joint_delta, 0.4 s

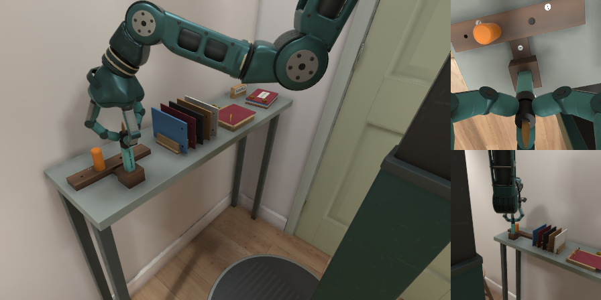R joints -43 7 99 9 -66 166, 365 288 114, 0 0 -100, -56 -83 0, 16, tips 0 -17 136, 14 8 136, -14 8 136. Torso joints 830. Base. Camera -99 470 412, 56 -61 -55, -70 -71 8

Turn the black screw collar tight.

R556539454719367118507t500497500i503502500m498501500
